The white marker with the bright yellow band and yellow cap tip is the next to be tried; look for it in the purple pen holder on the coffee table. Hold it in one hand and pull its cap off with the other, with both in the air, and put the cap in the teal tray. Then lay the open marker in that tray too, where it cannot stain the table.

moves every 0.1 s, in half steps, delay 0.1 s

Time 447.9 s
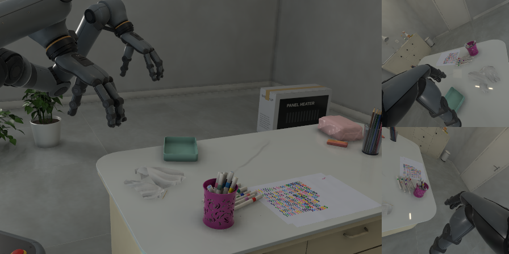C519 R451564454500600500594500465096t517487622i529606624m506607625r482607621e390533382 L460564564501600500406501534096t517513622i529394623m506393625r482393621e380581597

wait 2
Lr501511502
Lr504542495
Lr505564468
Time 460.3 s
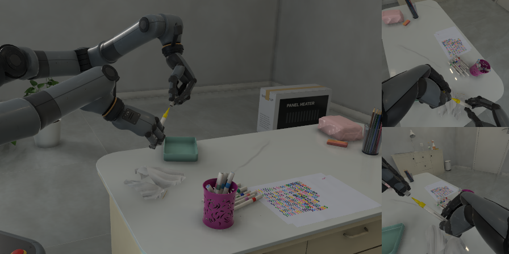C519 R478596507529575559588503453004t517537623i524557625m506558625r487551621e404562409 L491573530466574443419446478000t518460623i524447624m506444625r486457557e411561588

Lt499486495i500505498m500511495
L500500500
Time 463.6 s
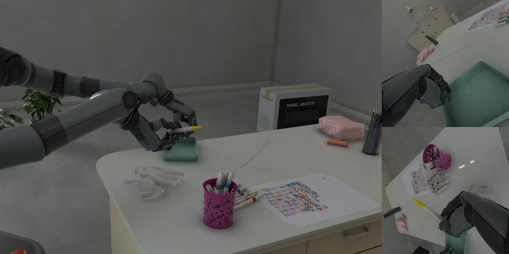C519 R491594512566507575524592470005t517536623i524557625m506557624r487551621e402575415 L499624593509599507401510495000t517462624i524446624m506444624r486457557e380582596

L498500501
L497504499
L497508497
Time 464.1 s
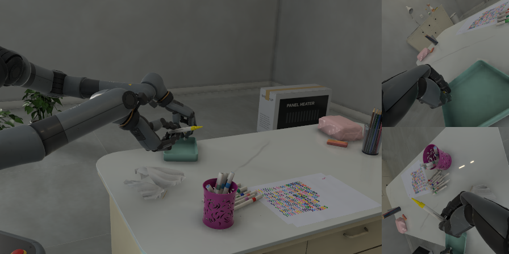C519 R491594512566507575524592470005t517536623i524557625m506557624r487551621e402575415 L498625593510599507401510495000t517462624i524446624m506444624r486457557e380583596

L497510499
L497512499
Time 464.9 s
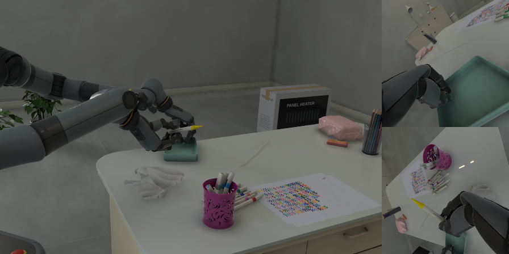C519 R491594512566507575524592470005t517535624i524557625m506557624r487551621e402575415 L498630593510599507401510495000t517462624i524446624m506444624r486457557e379585595

L500512500
L498510501
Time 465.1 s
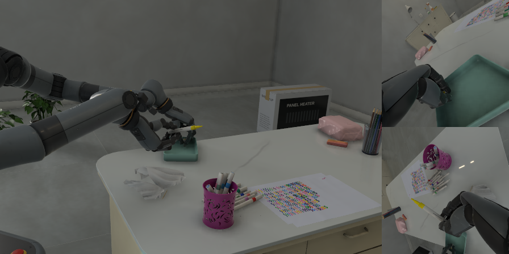C519 R491594512566507575524592470005t517535624i524557625m506557624r487551621e402575415 L498631593510599507401510495000t517462624i524446624m506444624r486457557e379586595

L500500500
L500498500t500492497
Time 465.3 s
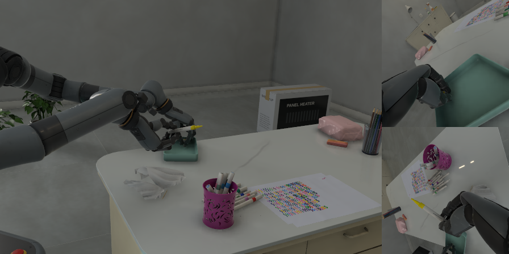C519 R491594512566507575524592470005t517535624i524557625m506557624r487551621e402575415 L498631593510599507401510495000t517462624i524446624m506444624r486457557e379586595

hold
hold
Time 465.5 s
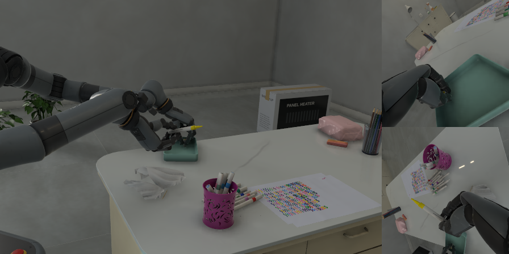C519 R491594512566507575524592470005t517535624i524557625m506557624r487551621e402575415 L498631593509599507401510495000t517462623i524446624m506444624r486457557e379585595

hold
hold
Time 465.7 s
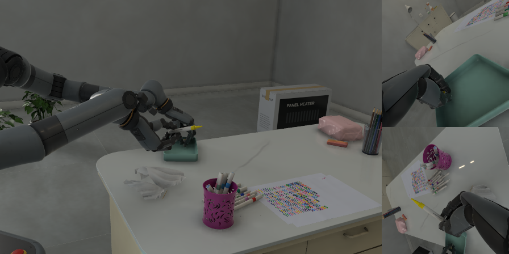C519 R491594512566507575524592470005t517535624i524557625m506557624r487551621e402575415 L498631593509599507401510495000t517461623i524446624m506444624r486457557e379585595

Lt500494498m500505498
Lt500498500i500501500m500502500
Lt500501500i500499500m500499500
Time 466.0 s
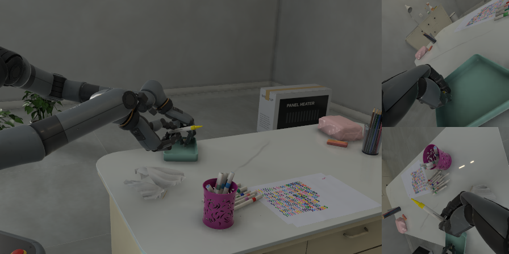C519 R491594512566507575524592470005t517535624i524557625m506557624r487551621e402575415 L498631593509599507401510495001t517462623i524446624m506444625r486457557e379585595

Lt500501500
Lt500502500i500497500m500498500
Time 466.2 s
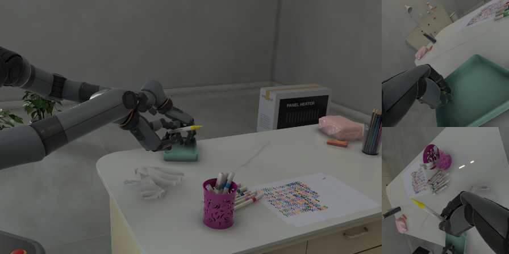C519 R491594512566507575524592470005t517535624i524557625m506557624r487551621e402575415 L498631593510599507401510495002t517463624i524446624m506442625r486457557e379585595

Lt500502500i500497500m500498500
Ri499493497m500497499 Lt500505500i501493500m500495500r500500501
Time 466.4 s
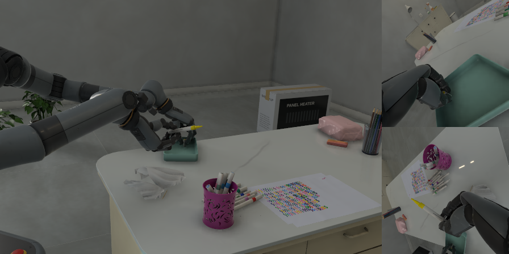C519 R491594512566507575524592470005t517535624i524557625m506557624r487551621e402575415 L498631593509599507401510495005t517464624i524444624m506441625r486457557e379585595

Lt500505500i501493500m500494500r500501505
Lm500496500r500503507
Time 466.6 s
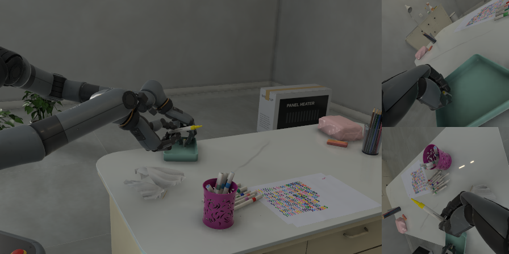C519 R491594512566507575524592470005t517535624i524557625m506557625r487551621e402575415 L498631593509599507401510495012t517467624i525440624m506438625r486457558e379585595

Lr500502507
Lt500501500r500501505
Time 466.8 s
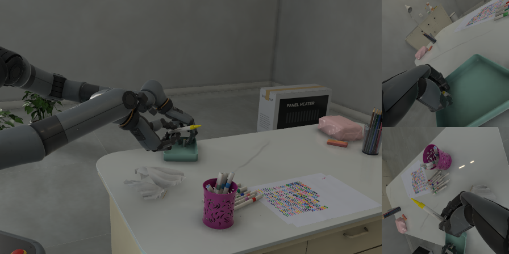C519 R491594512566507575524592470005t517535624i524557625m506557625r487551621e402575415 L498631593509599507401510495015t517469624i525437624m506436625r487459562e379585595

Lr500500503
Lr500500502
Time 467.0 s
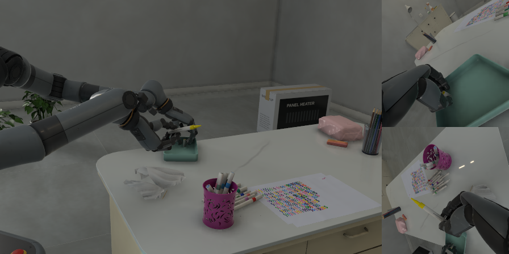C519 R491594512566507575524592470005t517535624i524557625m506557625r487551621e402575415 L498631593509599507401510495016t517469624i525437624m506436625r487459566e379585595

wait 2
L499486498
L499470498
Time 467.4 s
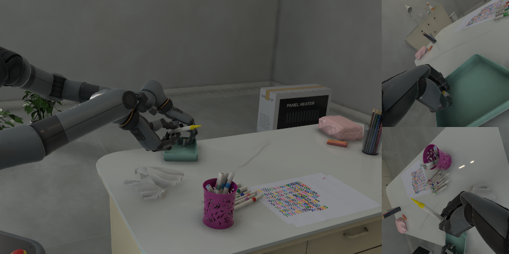C519 R491594512566507575524592470005t517535624i524557625m506557625r487551621e402575415 L498631593509599507401510495016t517469624i525437624m506436625r487459566e379585595

L500448494
L503428484t500503500i500497500m500498500
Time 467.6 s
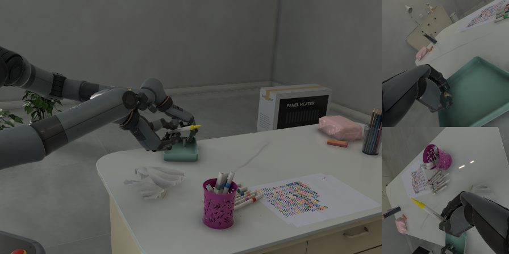C519 R491594512566507575524592470005t517535624i524557625m506557625r487551621e402575415 L498627593509599507401510494016t517469624i525437624m506436625r487459566e379583596

L506418470492494507500t500506500i500495500m500495500
L509416456484486514500
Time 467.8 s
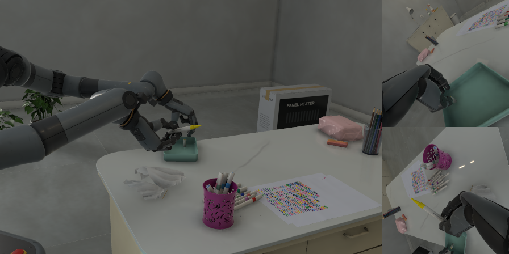C519 R491594512566507575524592470005t517535624i524557625m506557625r487551621e402575415 L498618590509599506401509494018t517470624i525435624m506435625r487459566e382580597

L511418445478482517500
L512424434477480517500
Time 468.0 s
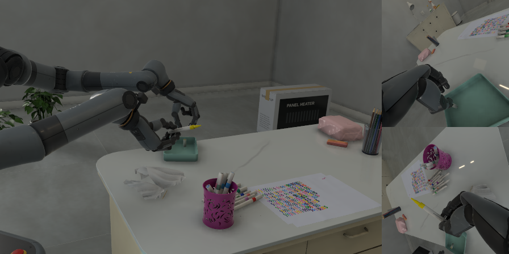C519 R491594512566507575524592470005t517535624i524557625m506557625r487551621e402575415 L499609585503600499401503487026t517474624i525432624m506432625r487459566e387577596

L513430425477478519500e559458491
L514436418477480519500
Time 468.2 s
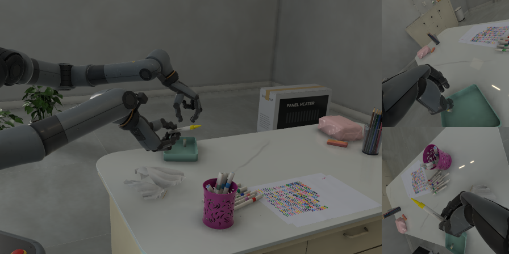C519 R491594512566507575524592470005t517535624i524557625m506557625r487551621e402575415 L500601576497599489402495480027t517475624i525432624m506431625r487459566e393573595

L513440414477480517500
L512446412477480517500
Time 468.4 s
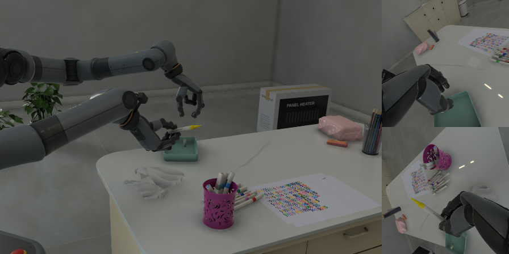C519 R491594512566507575524592470005t517535624i524557625m506557625r487551621e402575415 L502594567491598480405486473027t517475624i525432624m506431625r487459566e400569593

L512452410477480517500
L512458406477480517500
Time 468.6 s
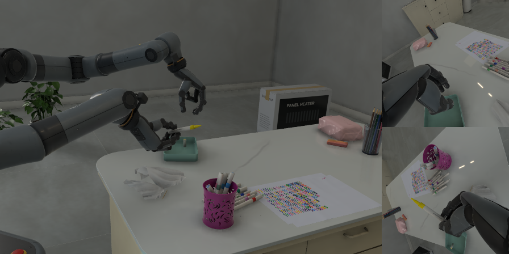C519 R491594512566507575524592470005t517535624i524556625m506557625r487551621e402575415 L503589556486595471408477468027t517475624i525432624m506431625r487459566e406567590

L511464404475480518500
L509468405475480518500
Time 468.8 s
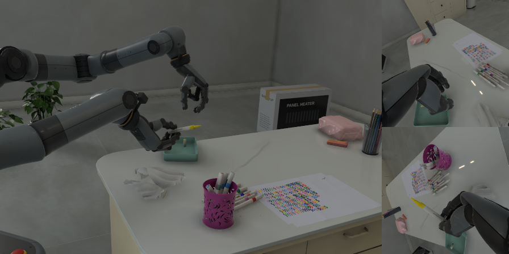C519 R491594512566507575524592470005t517535624i524556625m506557625r487551621e402575415 L504585548483592464412470464027t517475624i525432624m506431625r487459566e410567588

L509476409475480518500
L507484416475480518500
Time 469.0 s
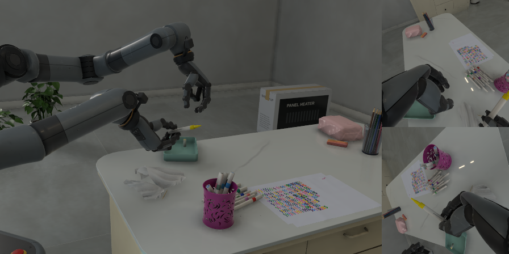C519 R491594512566507575524592470005t517535624i524556625m506557625r487551621e402575415 L505581535480585451419457460027t517475624i525432624m506431625r487459566e419568581

L504494424475480518500
L500502432477480517500
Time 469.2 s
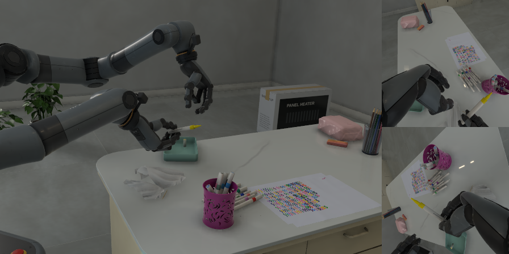C519 R491594512566507575524592470005t517535624i524556625m506557625r487551621e402575415 L506579525478578441425448459027t517475624i525432624m506431625r487459566e422569577

L496510444486488509500
L495514457
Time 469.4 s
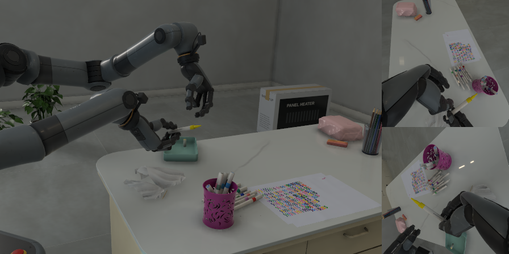C519 R491594512566507575524592470005t517535624i524556625m506557625r487551621e402575415 L505579518478571434432440458027t517475624i525432624m506431625r487459566e424571574

L497510475
L499504492500500500500
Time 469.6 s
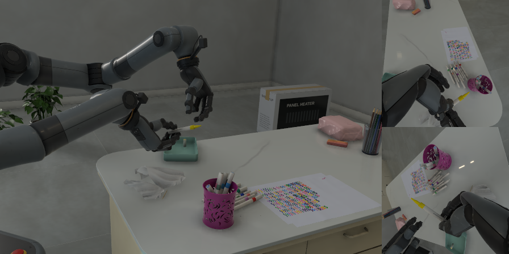C519 R491594512566507575524592470005t517535624i524556625m506557625r487551621e402575415 L505581514478571433432440458027t517475624i525432624m506431625r487459566e424572573

hold
hold
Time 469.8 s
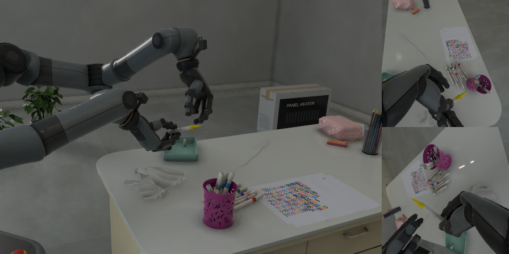C519 R491594512566507575524592470005t517535624i524556625m506557625r487551621e402575415 L505581513478571433432440458027t517475624i525432624m506431625r487459566e425572573

L492508490497498499500t500498500i500502500m500502500
L483516478t500495499i500501500m500503499
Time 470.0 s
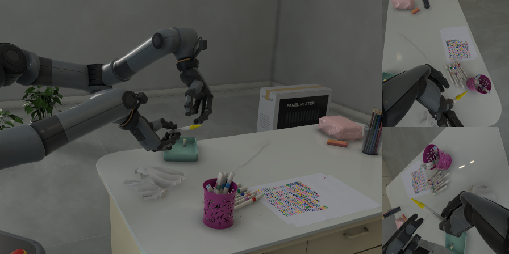C519 R491594512566507575524592470005t517535624i524556625m506557625r487551621e402575415 L504582512478571433432440458026t517475624i525432624m506432625r487459566e424573573

L482522475497498499500t500498500i500501500m500502500
L487522477497498499500e488510509
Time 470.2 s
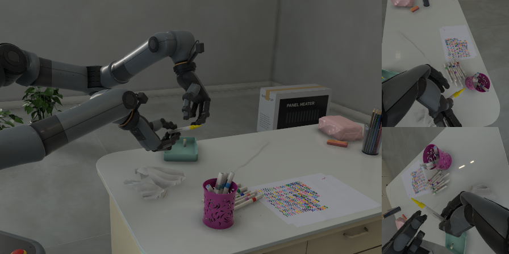C519 R491594512566507575524592470005t517535624i524556625m506557625r487551621e402575415 L502584509479570432432440458022t517472623i525433624m506434624r487459566e423575574

L491518482
L495512487
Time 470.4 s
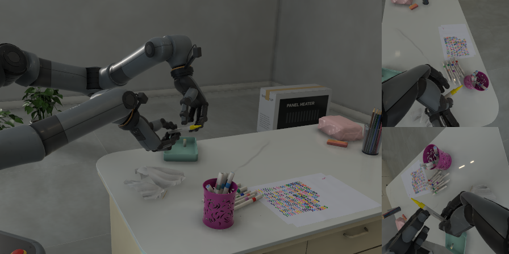C519 R491595512566507575524592470005t517535624i524556625m506557625r487551621e402575415 L502586508480570431432440458023t517473623i525433624m506433625r487459566e422575574

L497508492
hold
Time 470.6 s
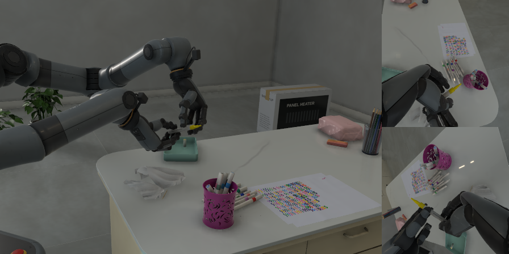C519 R491594512566507575524592470005t517535624i524556625m506557625r487551621e402575415 L501587506480570431432439458023t517473624i525433624m506433625r487459566e422576574

hold
Lt500498500i500502500m500503500
Lt500496500i500504500m500506500
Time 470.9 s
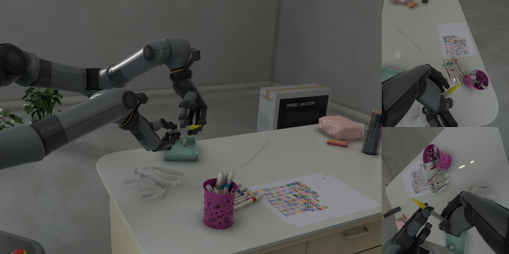C519 R491594512566507575524592470005t517535624i524556625m506557625r487551621e402575415 L501587506480570431432439458022t517473624i525433624m506434625r487459566e422576574

Lt500496500i500504500
Lt500496500i500504500m500506500
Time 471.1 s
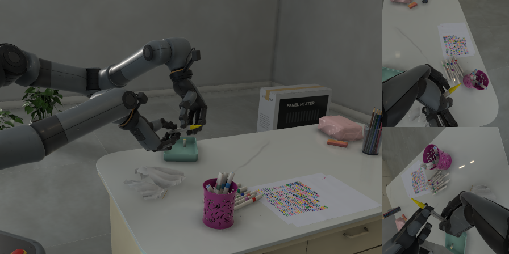C519 R491594512566507575524592470005t517535624i524556625m506557625r487551621e402575415 L501587506480570431432439458016t517470624i525436625m506438625r487459566e422576574

Lt500496500i500504500m500506500
Lt500496500i500504500m500506500
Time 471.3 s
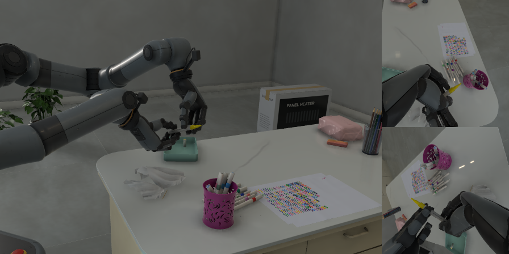C519 R491594512566507575524592470005t517535624i524556625m506558625r487551621e402575415 L501587506480570431432439458011t517468624i525438625m506441625r487459566e422576574

Lt500496500i500505500m500506499
Lt500501500i500505500m500501499
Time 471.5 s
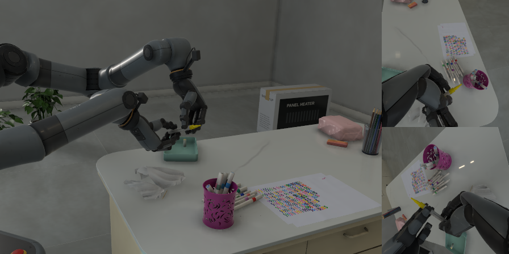C519 R491594512566507575524592470005t517535624i524556624m506557625r487551621e402575415 L501587506480570431432439458009t517467624i525441625m506443626r487459566e422576574

Li500505500
Li500505500
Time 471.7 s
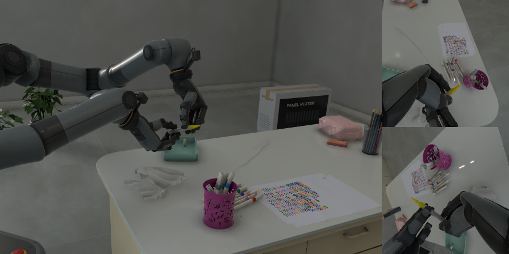C519 R491594512566507575524592470005t517535624i524556624m506557625r487551621e402575415 L501587506480570431432439458008t517468624i524443625m506443625r487459566e422576574

Lt500495499i500501500m500503499
Lt501490498i500501499m500504499r500500499
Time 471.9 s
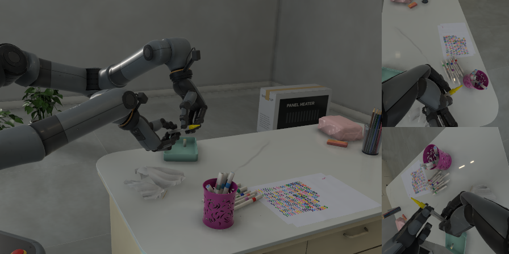C519 R491594512566507575524592470005t517535624i524556624m506558625r487551621e402575415 L501587506480570431432439458009t517469624i524445625m506443625r487459566e422576574

Lt501486496i500503498m500506498r500500497
Lt501486496i500505497m500507497
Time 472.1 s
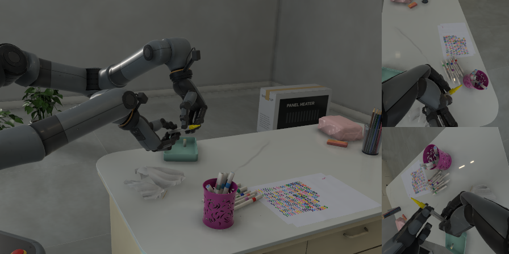C519 R491594512566507575524592470005t517535624i524556624m506557625r487551621e402575415 L501587506480570431432439458006t517466624i524443625m506443625r487459565e422576574

Li499507497r500500497
Lm500508497r500500497
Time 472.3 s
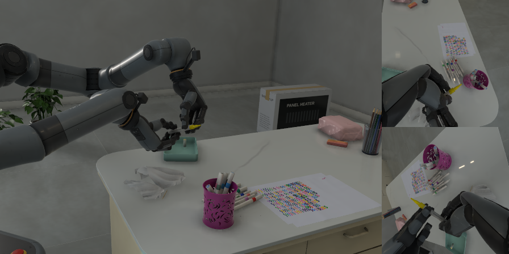C519 R491594512566507575524592470005t517535624i524556624m506557625r487551621e402575415 L501587506480570431432439458006t516466623i524444624m506443625r487459563e422576574

hold
Lr500500497
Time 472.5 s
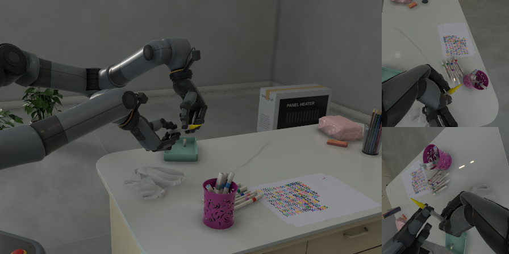C519 R491594512566507575524592470005t517535624i524556624m506557625r487551621e402575415 L501587506480570431432439458005t516466624i524444624m506444625r487459562e422576574

hold
Rt501508498i500496499m500497499 Li500506498r500500497
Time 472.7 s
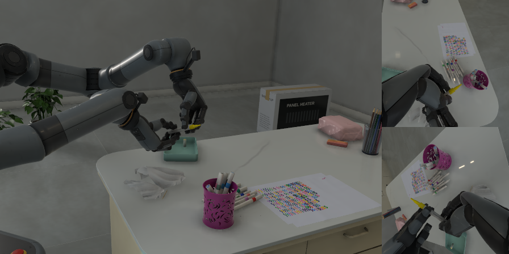C519 R491594512566507575524592470005t517535624i524556624m506557625r487551621e402575415 L501587507480570431432439458005t516466624i524444624m506444625r487459560e422576574

Rt500503500i500499500m500499500
Rt500499500i500501500m500501500r500501500
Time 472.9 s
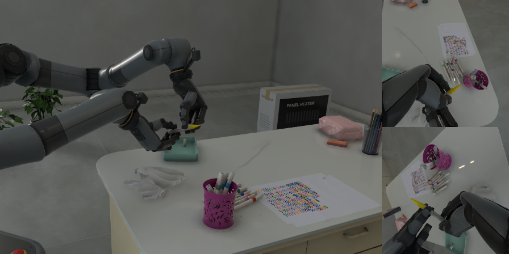C519 R491594512566507575524592470006t516535624i524557625m506558625r487551621e402575415 L501587507480570431432439458005t516466624i524444624m506444625r487459558e422576574

Rt500499500i500501500m500501500r500502500 Lt502488496m500507496r500499498
Rt500498500i500502500m500502500r500503500
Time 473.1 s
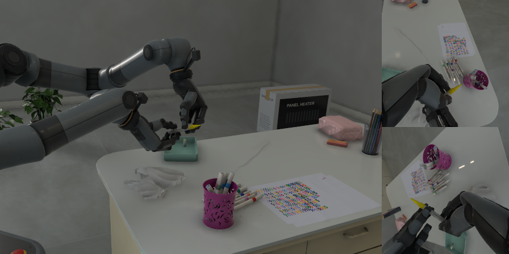C519 R491594512566507575524592470008t516534624i524558625m506558625r487552621e402575415 L501587507480570431432439458005t517466624i524444624m506444625r487459558e422576574

Rt500497500i500503500m500503500r500503500
Rt500495500i501506500m500506500r499507500 Lr500498499
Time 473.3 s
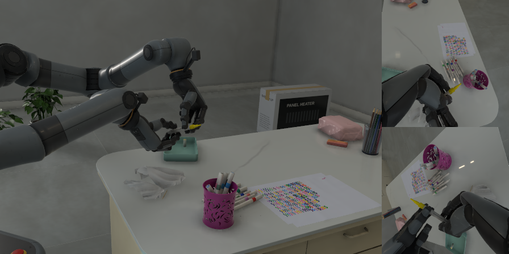C519 R491594512566507575524592470009t516533624i525558625m506559625r487553621e402575415 L501587506480570431432439458005t517466623i524444624m506444625r487458557e422576574

Rr499510500
Rr499510500
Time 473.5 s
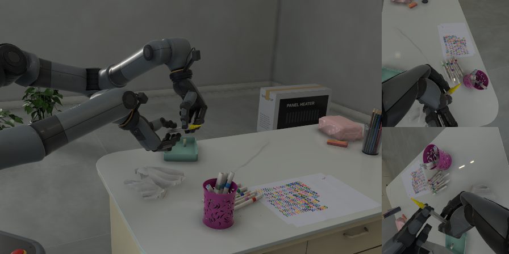C519 R491594512566507575524592470017t516530624i525563625m506563625r486559621e402575415 L501587506480570431432439458005t517466623i524444624m506444624r486457556e422576574

Ri500502500
Rr500502500
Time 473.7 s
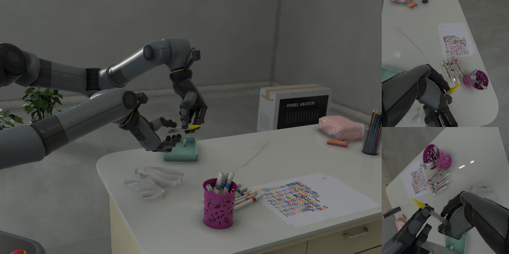C519 R491594512566507575524592470019t516529624i525564625m506565625r486564621e402575415 L501587506480570431432439458005t517466623i524444624m506444624r486457556e422576574

hold
R497500499
R490498491
